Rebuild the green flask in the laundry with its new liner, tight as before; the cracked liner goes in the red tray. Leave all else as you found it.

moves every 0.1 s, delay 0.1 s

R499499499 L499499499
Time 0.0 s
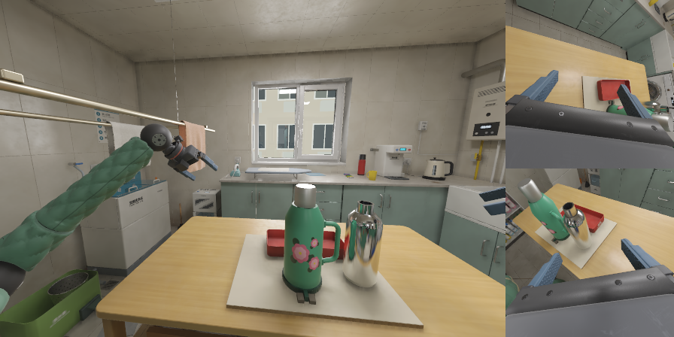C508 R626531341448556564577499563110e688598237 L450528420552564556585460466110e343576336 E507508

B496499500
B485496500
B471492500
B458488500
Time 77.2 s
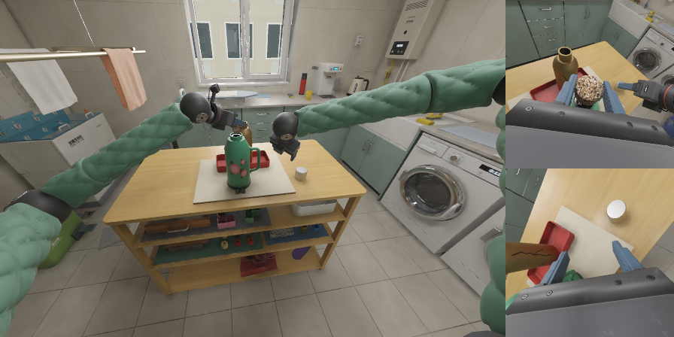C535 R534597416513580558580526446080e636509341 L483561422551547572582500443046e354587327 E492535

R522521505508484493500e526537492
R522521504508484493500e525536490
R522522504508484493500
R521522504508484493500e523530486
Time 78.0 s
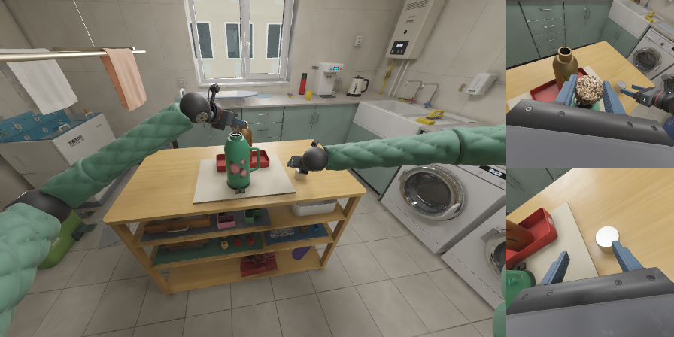C535 R553617421496565576599513494080e660537327 L482561422551547572582500443046e354587327 E492535

R519521503507484493500e518531480
R518518503507486494500
R515514502506489496500
R509508501504493497500
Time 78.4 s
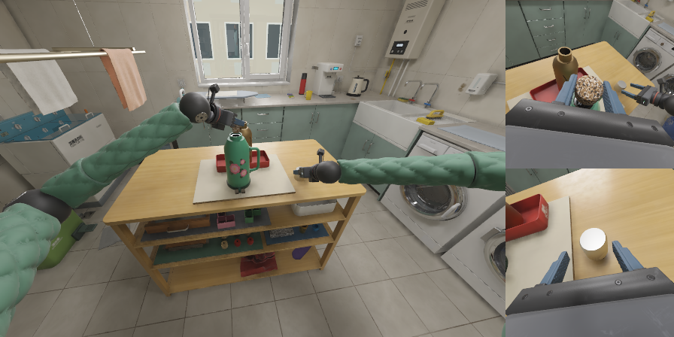C535 R561626423485557580599502517080e669549316 L482561422551547572582500443046e354587327 E492535

R503503500502496498500e499507501
R500500499
hold
hold
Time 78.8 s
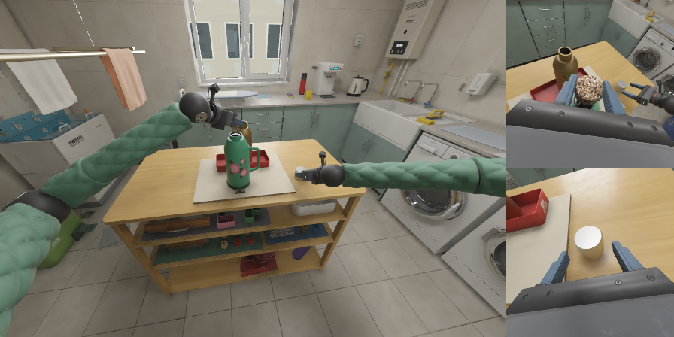C535 R563628424482556581598500522080e671552313 L482561422551547572582500443046e354587327 E492535

hold
hold
R498498499 L498499498
R497498500 L497499498
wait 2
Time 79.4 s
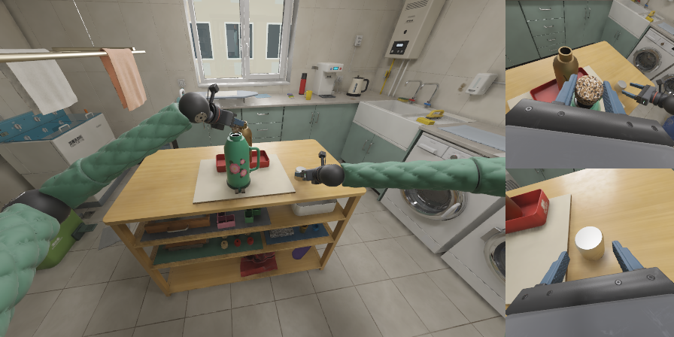C535 R562628424482556581598500522080e671552314 L482561422551547572582500443046e353587327 E492535

hold
L499502498
L499507498499501500500
L498510498
L499511498
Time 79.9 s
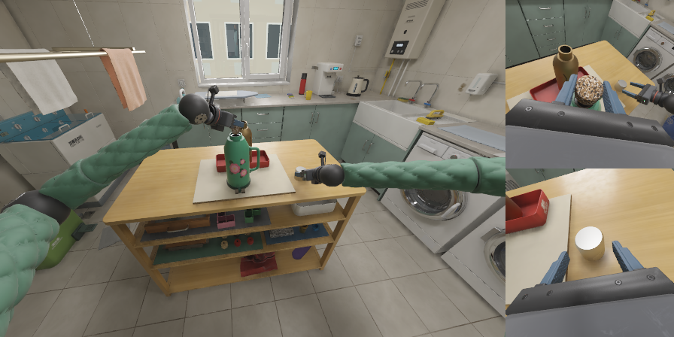C535 R562628424482556581598500522080e671552314 L482563421551547572582500442046e353588326 E492535

L499514498
L499515499
L499514499
L500512499499500501500
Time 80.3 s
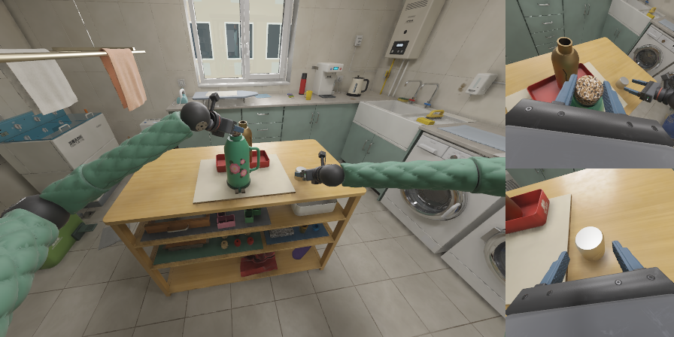C535 R562628424482556581598500522080e671552314 L481569421551548572581500442046e352591324 E492535

R499498499 L501516500497500502500
L501521501496500503500
hold
hold
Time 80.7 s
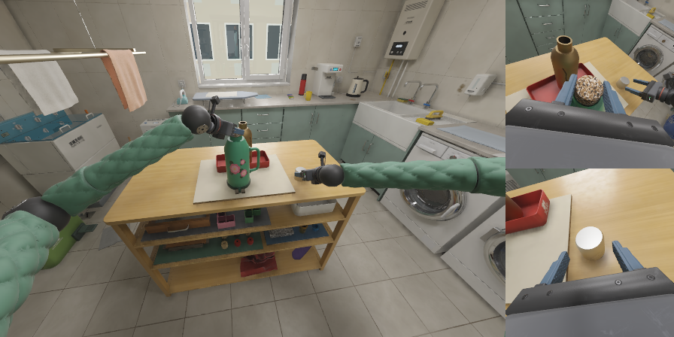C535 R562628425482556581598500522080e670552315 L481570422551547572581501442046e352592325 E492535

L500514501497499501500
L500508500498499501500
L500503499499500500500
L500498499500500500500
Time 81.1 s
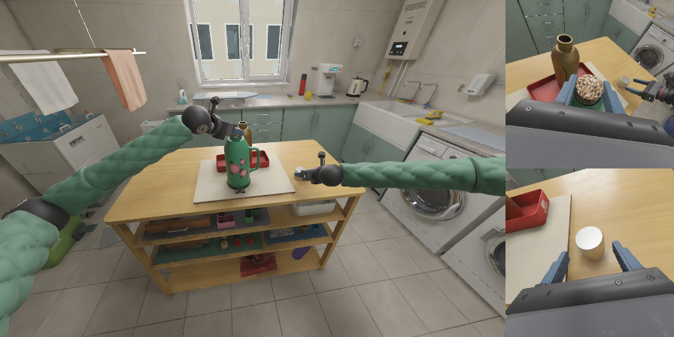C535 R562628425482556581598500522080e670552316 L481570423551548572582500442046e352592325 E492535

L499494499e505501503
L499492498500500499500
L500492497501500499500
hold
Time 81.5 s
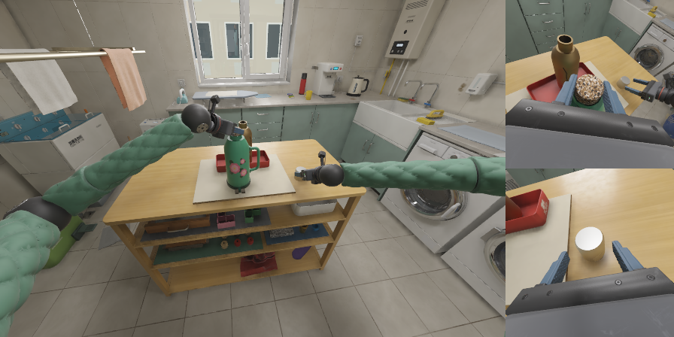C535 R562628424482556581598500522080e671552314 L481570422551548571582500442046e353592324 E492535

L499494497
hold
hold
R498503505 L499499499
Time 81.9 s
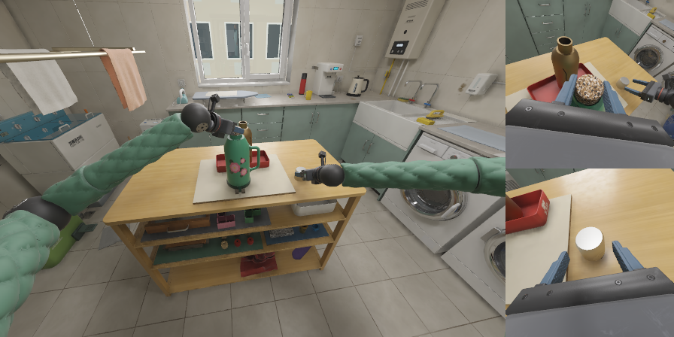C535 R562628424482556581598500522080e671552314 L482569421551547572582500442046e353591324 E492535

R497508511 L499501498
R495513519 L499503498
R493516523 L499503498500500500520
R494515521
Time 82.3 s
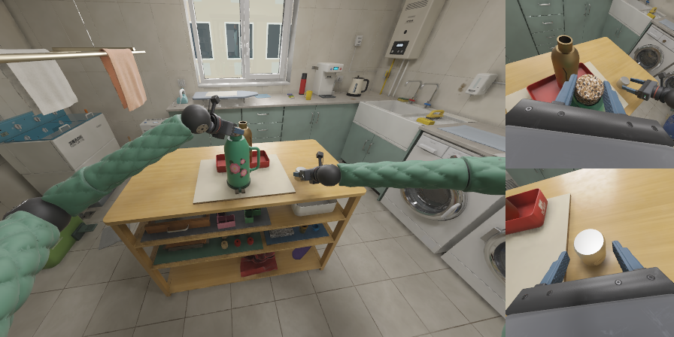C535 R561631429482556581598500522080e668553318 L481570421551547572582500442046e352592324 E492535

R495512517e484504521
R497506511
R498502506
R499500502
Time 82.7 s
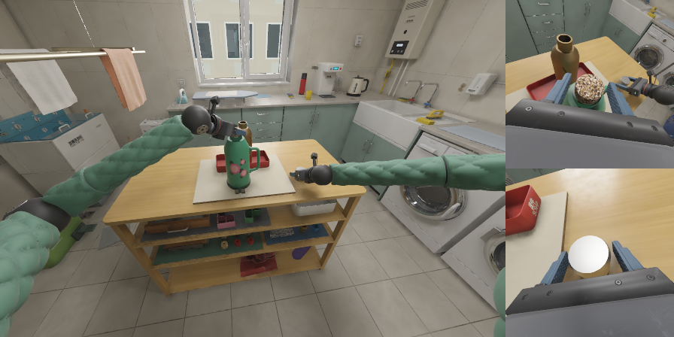C535 R559637436482556581598500522080e663554324 L482571421551547572582500442066e352592324 E492535

hold
hold
R499499499500500500476
hold
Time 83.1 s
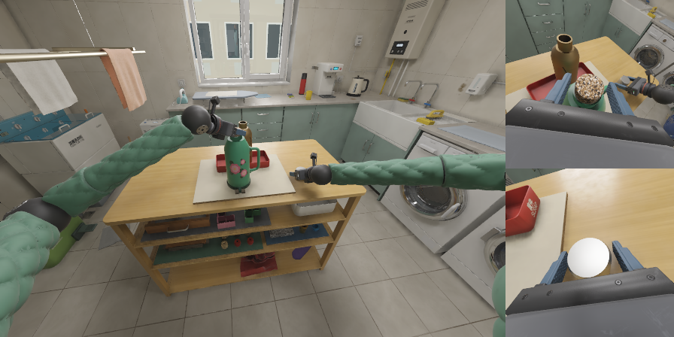C535 R559637437482556581598500522080e663555325 L482571421551547572582500442066e352592324 E492535

hold
hold
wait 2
L497497496
L494493491
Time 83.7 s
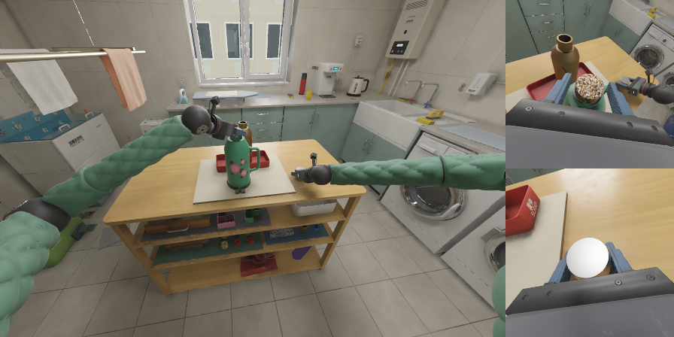C535 R559638437482556581598500522060e663555325 L482571421551548572582500442066e352592324 E492535

L488489484
L481485476
R500493498 L473486471500499500500
R499485498 L465492470499498500500
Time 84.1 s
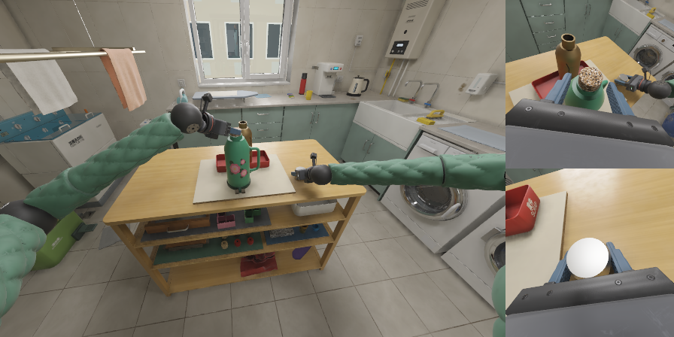C535 R559638437482556581598500522060e663555325 L476566414551547572582500442066e347590320 E492535

R496474497 L459498471499497500500
R489464495500499500500e496485504 L456502472498496501500
R480460491500497500500e493481507 L457504474498496501500
R469460487500495500500e491480510 L456505474498496501500
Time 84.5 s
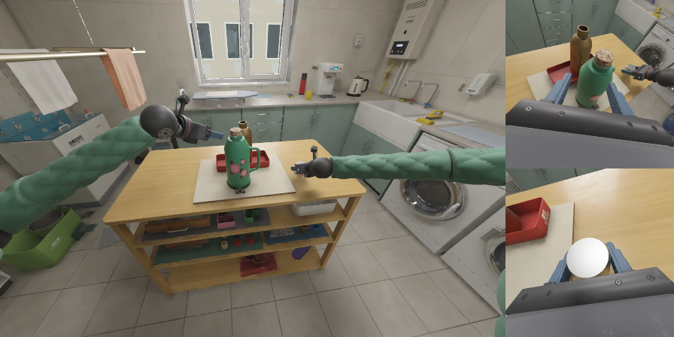C535 R556626436481556581597500523060e664551324 L459566402546549574585500447066e334588306 E492535

R463461483500495500500e488482513 L454505474498496501500
R461462482500495500500e487483514 L456505474498496501500
R461462482500494500500e486483514 L459504475499497501500
R461462483500494500500e485480515 L461503477499497501500
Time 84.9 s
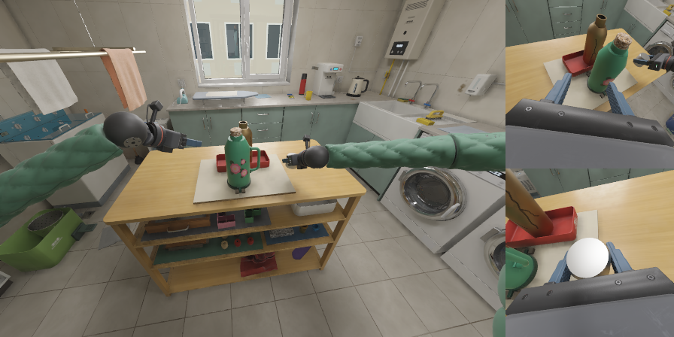C535 R542610430475556579595500530060e662543327 L440569392541552575588500452066e321585288 E492535

R460462482500494500500 L467503481499497501500
R460462482500494500500 L477502486499498500500
R461462482500494500500e480478516 L487501491499499500500
R462462483500494500500e478475516
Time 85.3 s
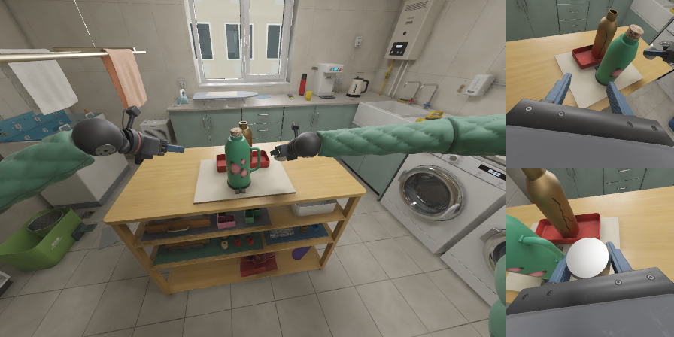C535 R525594423468556577592500539060e657535332 L428570385539553576589500455066e313581272 E492535

R462463482500494500500e479476515
R463463482500494500500e479477514
R462462482500494500500e477476514
R461460481500494500500e475475514
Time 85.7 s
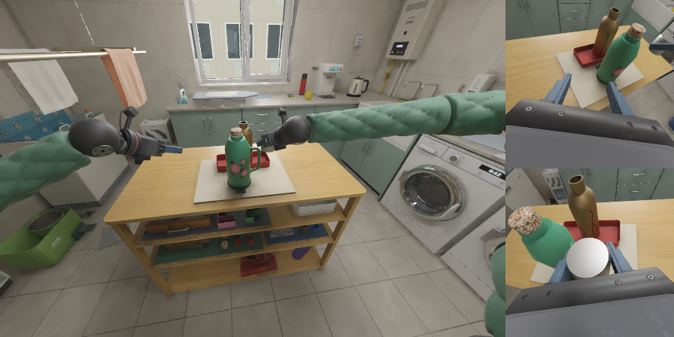C535 R509579415462556573589500546060e649524336 L428571384538553576589500455066e312580270 E492535

R463462482500494500500e475476513
R466466483500494500500e476478511
R472471486500495501500e479482509
R480479490500497501500
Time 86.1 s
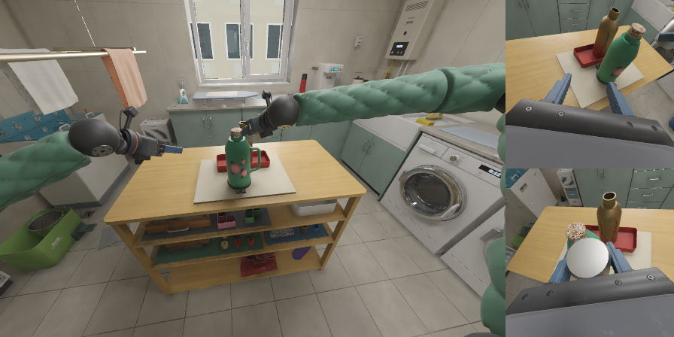C535 R493564408456556570584500554060e640513341 L428571384538553576589500455066e312580270 E492535

R489486494 L501498499
R496494496500499500500
hold
hold
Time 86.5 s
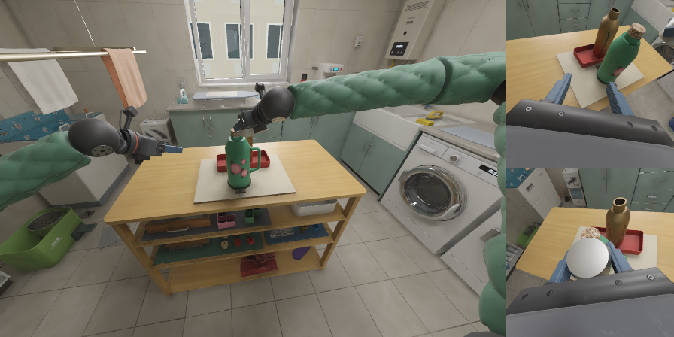C535 R488560406454556569583500556060e636509342 L428571384538553576589500455066e312580270 E492535

hold
hold
R502499499 L502499499
R503499499 L503499500
hold
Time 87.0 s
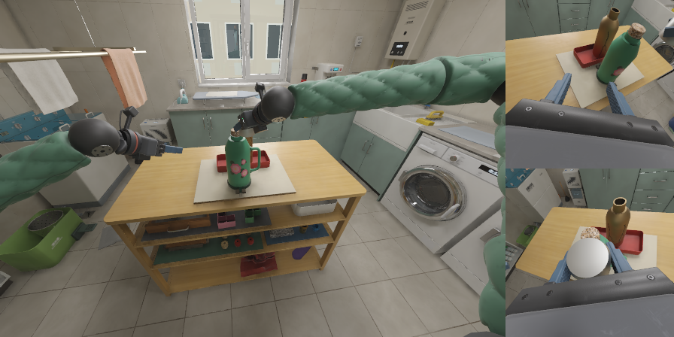C535 R489560406454556569583500556060e636509342 L428571384538553576589500455066e312580270 E492535

L502498499
hold
hold
R498499504
R494499510
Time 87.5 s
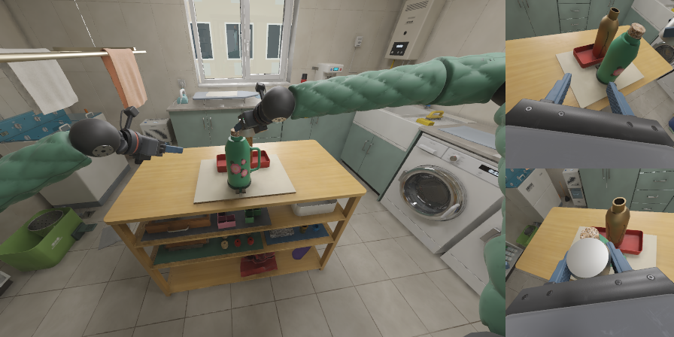C535 R489560407454556569583500556060e636509342 L428571384538553576589500455066e312580270 E492535

R488499519e481500514
R484499525e477498516
R481499528e473499518
R483499526e475502517
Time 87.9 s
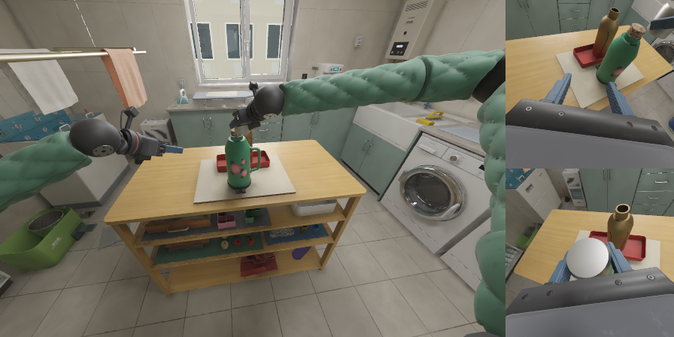C535 R483560416454556569583500556060e630508346 L428571385538553576589500455066e312580270 E492535

R487498521e479502514
R492499514
R497504506
R500510501
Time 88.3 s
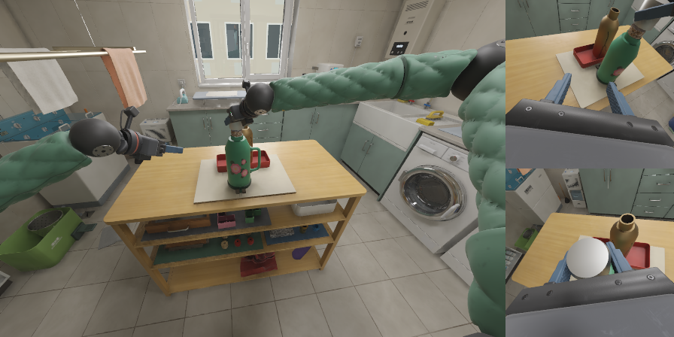C535 R477561424454556569583500556060e623508350 L428571384538553576589500455066e313580270 E492535

R501514499
R501514499e495510507
R501512499e495508506
R501509498e494508506
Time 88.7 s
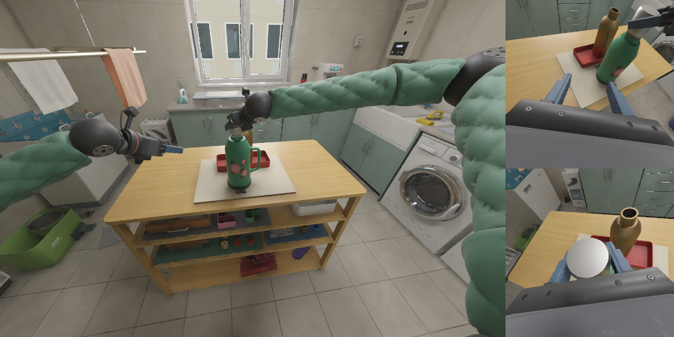C535 R477567424454556569583500556060e622512352 L428571384538553576589500455066e312580270 E492535

R501508498e495509506
R501508499e495508506
R502508499
R502507499
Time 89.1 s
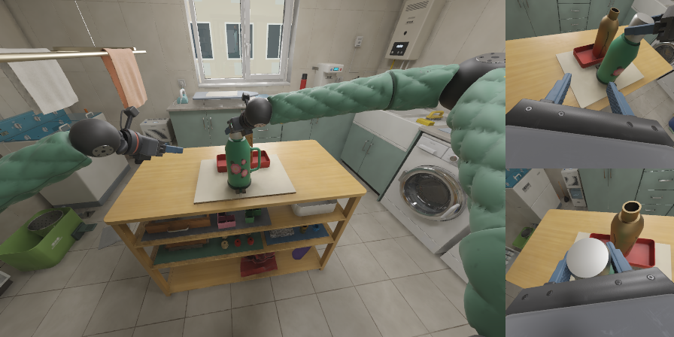C535 R477571424454556569583500556060e622514353 L428571384538553576589500455066e312580270 E492535

R501504499
R501500499500500500520
hold
hold
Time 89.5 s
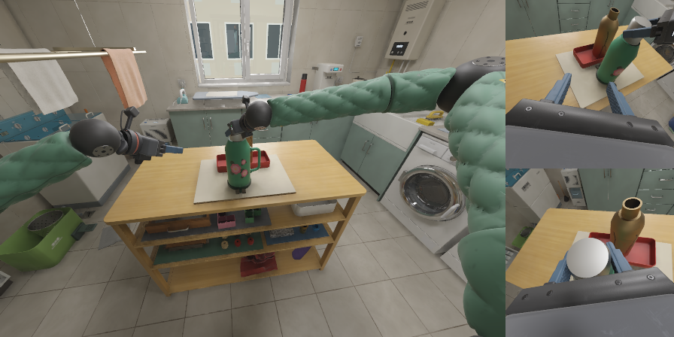C535 R477573424454556569583500556060e622516354 L428571384538553576589500455066e312580270 E492535

hold
hold
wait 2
R504494494
R509490488
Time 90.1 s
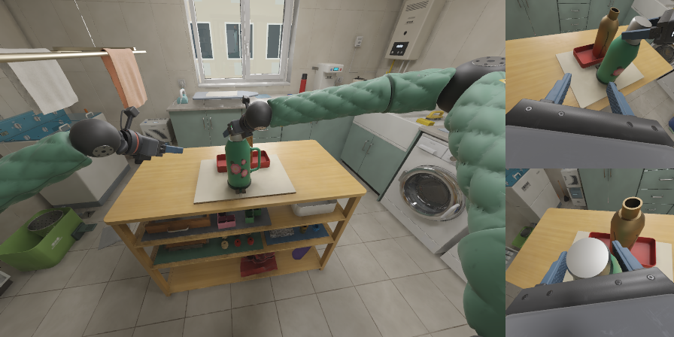C535 R477573424454556569583500556080e622516354 L428571384538553576589500455066e312580270 E492535

R515483480e512493490
R521479473e518491485
R530479471e526493479
R537483473e531499476
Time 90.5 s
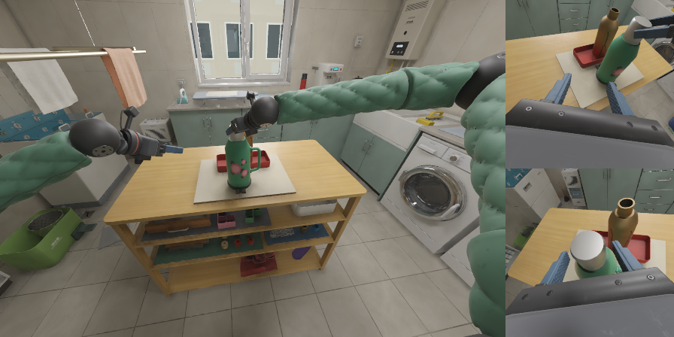C535 R483567416454556569583500556080e629512348 L428571384538553576589500455066e312580270 E492535

R539487476e534502474
R536490480e530504476
R528493485e523505482
R519495490e514504489
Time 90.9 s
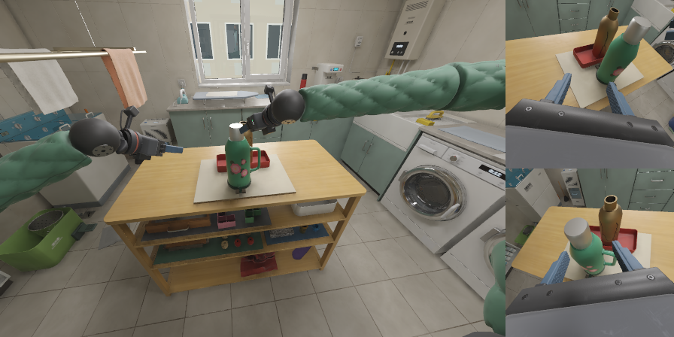C535 R498562407454556569583500556080e644512337 L428570385538553576589500455066e312580270 E492535

R509498495
R503499498
hold
hold
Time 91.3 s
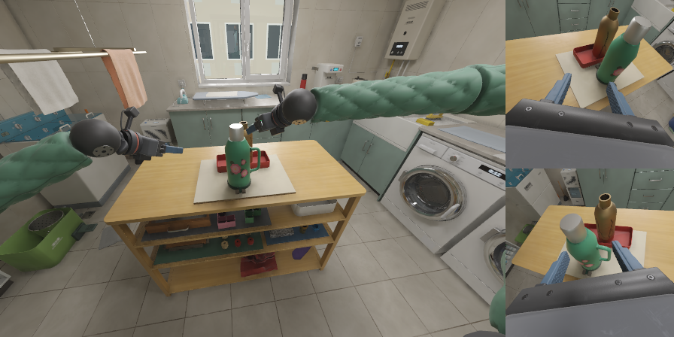C535 R502561404454556569583500556080e648513333 L428571385538553576589500455066e312580270 E492535

hold
hold
hold
hold
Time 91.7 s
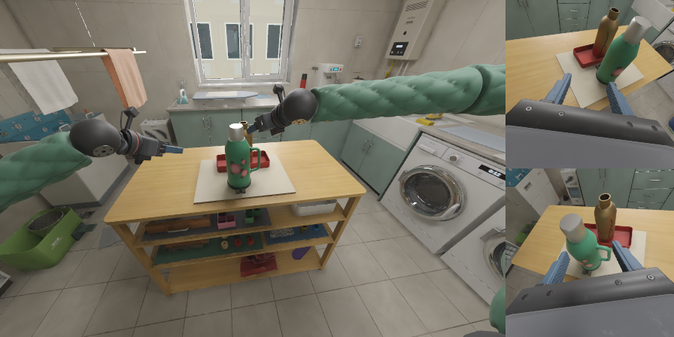C535 R502561404454556569583500556080e648513333 L428571385538553576589500455066e312580270 E492535

hold
hold
hold
hold
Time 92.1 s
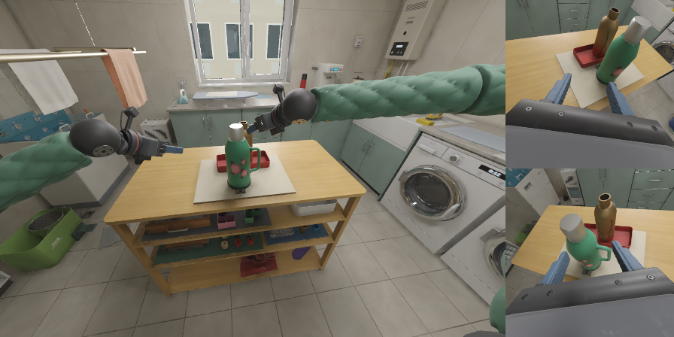C535 R502561404454556569583500556080e648513333 L428571385538553576589500455066e312580270 E492535

done
